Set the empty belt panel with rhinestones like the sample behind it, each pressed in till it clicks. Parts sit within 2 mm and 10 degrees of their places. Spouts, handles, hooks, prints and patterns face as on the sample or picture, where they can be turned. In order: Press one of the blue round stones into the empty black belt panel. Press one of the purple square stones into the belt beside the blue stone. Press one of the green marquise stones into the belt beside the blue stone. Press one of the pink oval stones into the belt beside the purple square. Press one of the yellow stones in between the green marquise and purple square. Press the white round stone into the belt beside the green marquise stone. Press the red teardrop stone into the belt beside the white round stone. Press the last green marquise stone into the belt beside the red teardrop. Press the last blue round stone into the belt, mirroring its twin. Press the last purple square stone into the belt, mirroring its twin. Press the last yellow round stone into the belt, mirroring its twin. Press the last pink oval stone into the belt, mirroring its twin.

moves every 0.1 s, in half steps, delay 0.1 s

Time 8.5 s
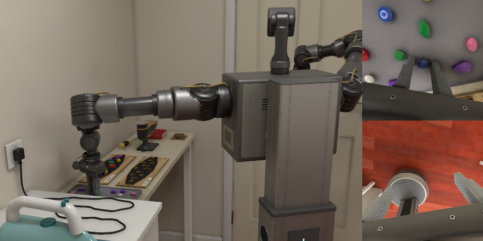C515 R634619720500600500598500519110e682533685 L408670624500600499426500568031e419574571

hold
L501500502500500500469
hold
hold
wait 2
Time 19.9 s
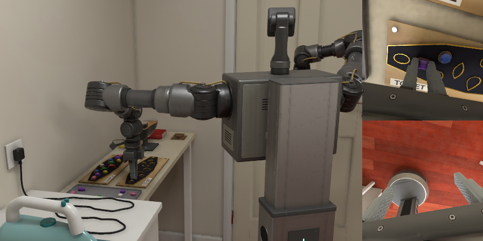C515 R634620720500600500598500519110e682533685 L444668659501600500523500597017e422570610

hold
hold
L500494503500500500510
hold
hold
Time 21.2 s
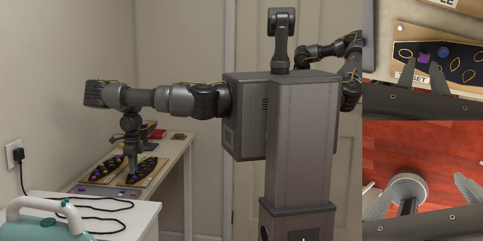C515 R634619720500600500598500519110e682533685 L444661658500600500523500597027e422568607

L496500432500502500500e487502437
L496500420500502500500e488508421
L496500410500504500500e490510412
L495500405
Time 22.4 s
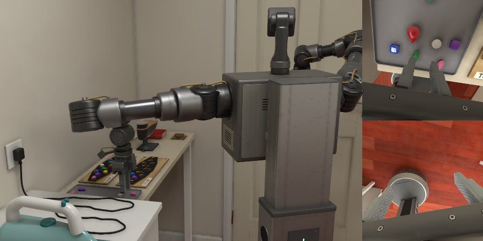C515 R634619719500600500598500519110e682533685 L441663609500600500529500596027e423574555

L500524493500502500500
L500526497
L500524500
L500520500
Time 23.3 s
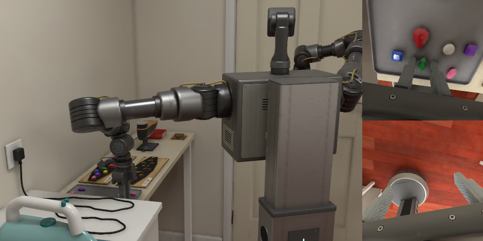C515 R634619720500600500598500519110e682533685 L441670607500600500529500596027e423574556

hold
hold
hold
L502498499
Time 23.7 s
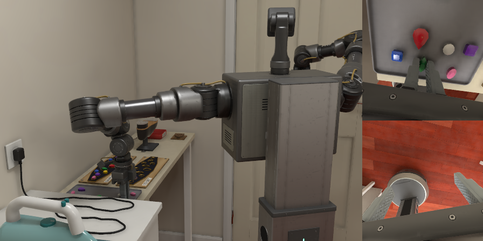C515 R634619720500600500598500519110e682533685 L441670607500600500529500596013e423574556

L500486500
L500474500
L500464507
L502460516500498500500
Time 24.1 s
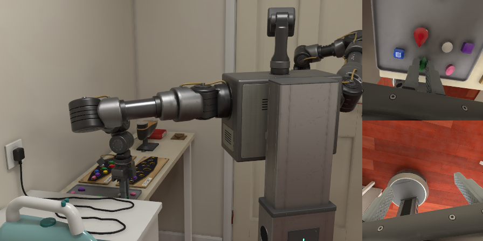C515 R634619720500600500598500519110e682533685 L441665608500600500529500596013e423574554

L504468535
L506480554
L506490574498498501500
L509498587
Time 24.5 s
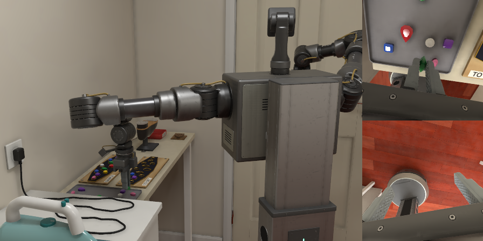C515 R634619720500600500598500519110e682533685 L442660616500600500528500596013e421573561

L510500598500498500500
L511500603
L510498605500498500500
L510498605501498502500
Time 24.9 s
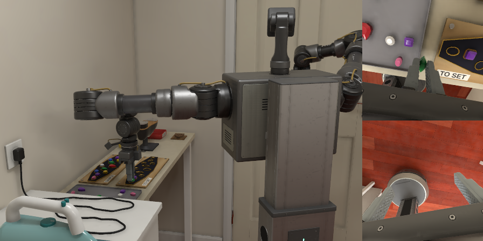C515 R634619720500600500598500519110e682533685 L444660640500600499527501596013e419572590

L511500603503498500500
Re500500500 L512502601502498499500e520484598
L510500598500498500500e525472599
L507496591501498502500
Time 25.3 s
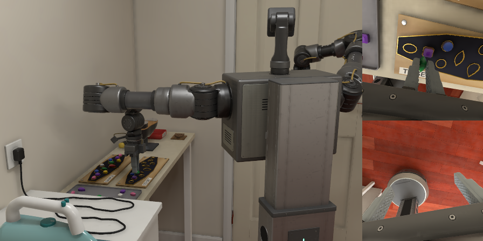C515 R634619720500600500598500519110e682533685 L446660659501600500526500597013e421571606

L506500574501498502500
L507506558500498500500
L504512538
L501516522
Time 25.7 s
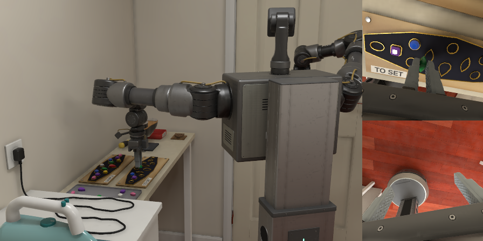C515 R634619720500600500598500519110e682533685 L447661674500600499524501597013e426569621

L500512507
hold
hold
L500498500500498500500
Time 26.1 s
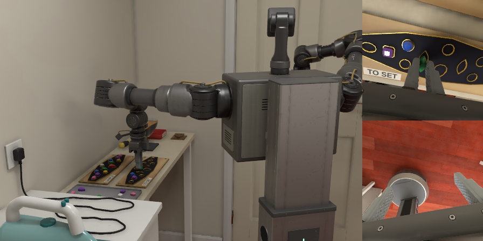C515 R634619720500600500598500519110e682533685 L447663676500600500524500597013e428570624

hold
L501504502500500500500
L500514503500504500500
L500520503
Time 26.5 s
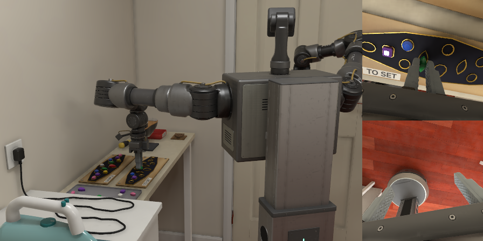C515 R634619720500600500598500519110e682533685 L448664676500600499524500597013e428571625

L500518503
L500516500
L500516500
L500520500
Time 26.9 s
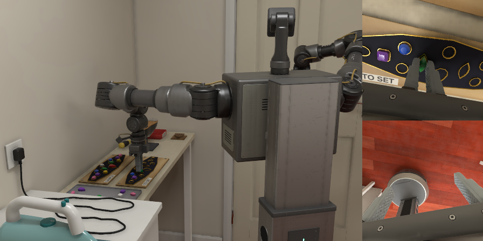C515 R634619720500600500598500519110e682533685 L447668677500600499525501597013e428573625

L500524500
L499528498
L499528498
L500518500
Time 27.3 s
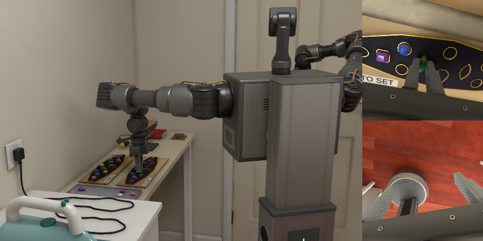C515 R635619719500600500598500519110e682533685 L448668677499600500525500597013e429574626

L500502500
L500494500
L500492500
hold
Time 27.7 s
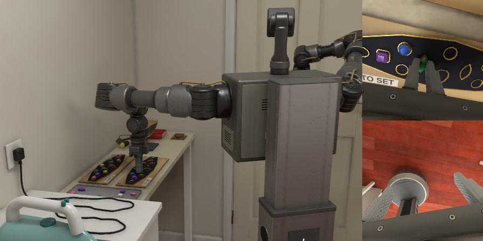C515 R634620720500600500598500519110e682533685 L448668676500600499525501597013e428573625

hold
hold
L500492500500500500514
hold
hold
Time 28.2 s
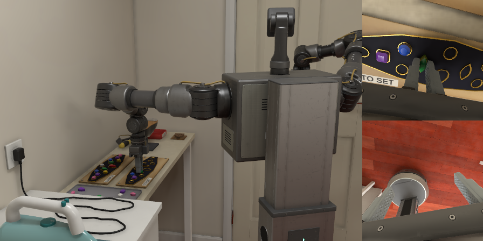C515 R634619720500600500598500519110e682533685 L448668676500600499525501597013e428573625

hold
hold
L500502500
L500494500
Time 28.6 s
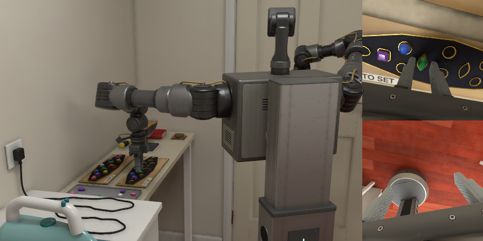C515 R634619720500600500598500519110e682533685 L448667677500600500525500597027e428573625

L500480500
L499468496
L500466490501502502500
L499474476500506500500e490480477
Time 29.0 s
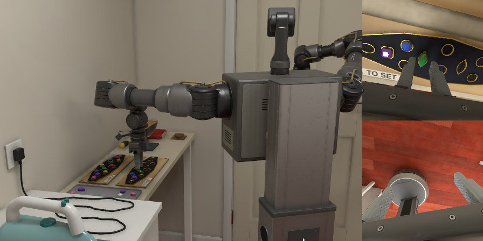C515 R634619720500600500598500519110e682533685 L447663676500600500525500597027e428571624

L500488457500508500500
L499498440500506500500
L499500420500506500500
L498500408500508500500
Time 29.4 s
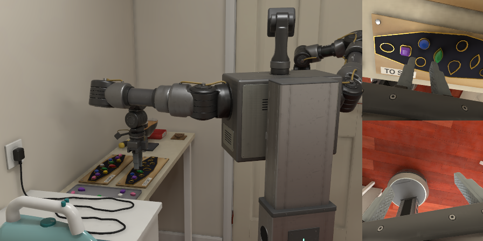C515 R634620720500600500598500519110e682533685 L447660666500600500530500595027e425569617

L499500403500508500500
L499500400499508498500
L501500399499508498500
L499500403500508500500
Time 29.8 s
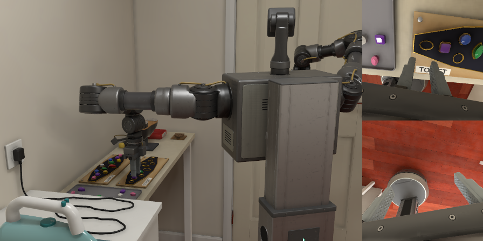C515 R634619720500600500598500519110e682533685 L447660645500600500535500593027e420571598

L499500407500506500500
L499504420499506498500
L499512436499508498500
L499518453498508501500
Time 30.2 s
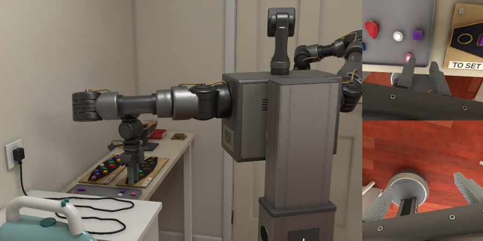C515 R634619720500600500598500519110e682533685 L447661626500600500540499592027e419573579

L501520472498506501500
L499524486
L499528496
L499526498
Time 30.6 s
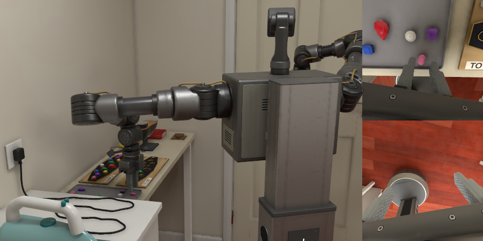C515 R634619720500600500598500519110e682533685 L447666621500600500544500590027e419574573

L500522500
L500514500
hold
hold
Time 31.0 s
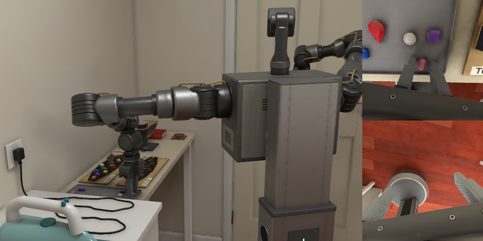C515 R634619720500600500598500519110e682533685 L447670621500600500544500590027e419574574

L500500500
hold
L500500500500500500473
hold
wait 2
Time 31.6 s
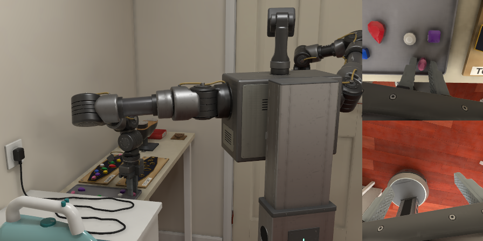C515 R634619720500600500598500519110e682533685 L446670621500600500544500590016e419574574

hold
hold
L500494500
L500480500
L501468502500504500500
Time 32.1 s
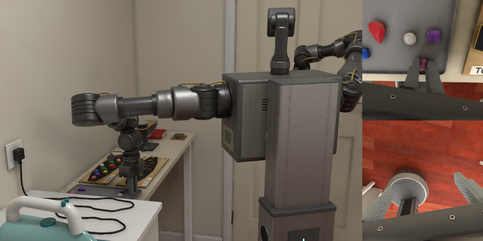C515 R634619720500600500598500519110e682533685 L446669621500600500544500590013e419574574

L500460503500512500500
L499464506500520500500
L498474514500528500500
L496486521500534500500
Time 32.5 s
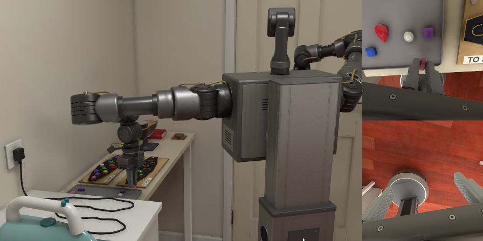C515 R634619720500600500598500519110e682533685 L446661622500600500553500585013e419573572

L495494526500536500500
L495498529500538500500
L494500532500538500500
L494500535500536500500e497494535
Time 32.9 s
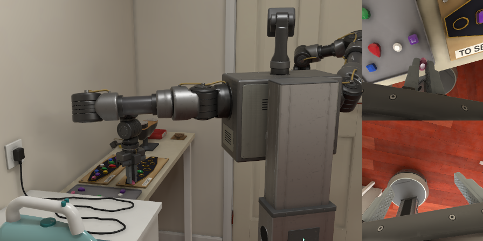C515 R634619720500600500598500519110e682533685 L445660629500600500577500564013e419573578

L494500535500534500500e498492534
L494500535500536500500e499494531
L494500532500536500500e499496528
L494498532501536502500e499496528
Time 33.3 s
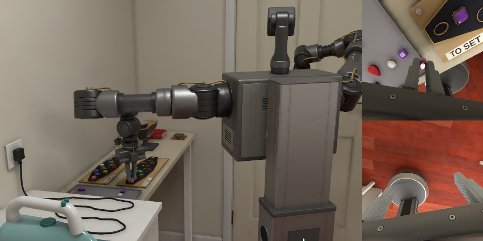C515 R634620720500600500598500519110e682533685 L444660636500600500591500542013e418571585

L494500532501536502500e500496530
L494500535500536500500e502494532
L493500533500534500500
L494500532500536500500
